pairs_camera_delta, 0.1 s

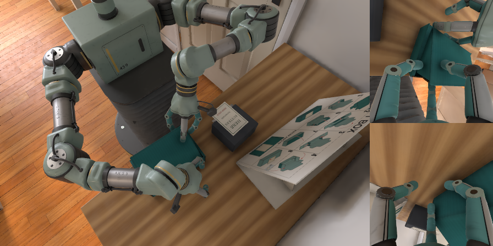R 42 182 762, 38 19 91, -60 -69 40, 62, tips 0 -39 146, 34 19 146, -34 19 146. L -6 31 755, -7 81 58, 0 58 -81, 46, tips 0 30 146, 24 -14 145, -31 -17 146. Base. Camera 804, -7 -42 -90

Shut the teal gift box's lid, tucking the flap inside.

R: position x=+0 y=-1 z=+1 rotation rx=-0.1 ry=-0.1 rz=-0.3 grip=+3 thumb thumb_x=+0 thumb_y=+1 thumb_z=+0 index index_x=+0 index_y=+0 index_z=+0 middle middle_x=+0 middle_y=+4 middle_z=+0 | L: position x=+1 y=+3 z=+4 rotation rx=-1.4 ry=+2.2 rz=-2.0 grip=-15 thumb thumb_x=+0 thumb_y=+0 thumb_z=+0 index index_x=+0 index_y=+0 index_z=+0 middle middle_x=+6 middle_y=+2 middle_z=-1 | base forward=+0 left=+0 turn_left=+0.0
